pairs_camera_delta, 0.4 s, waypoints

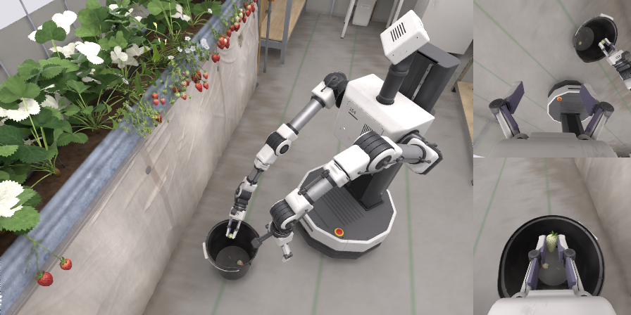R -28 388 1531, -30 95 -8, -93 -28 25, 19. L 142 313 1067, 0 66 75, -45 -67 59, 96. Camera 1752, 0 -66 -75

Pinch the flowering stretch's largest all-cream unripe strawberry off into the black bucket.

R: position x=-1 y=+0 z=+0 grip=+22 | L: position x=+0 y=+0 z=+0 rotation rx=+0.0 ry=+0.0 rz=+0.0
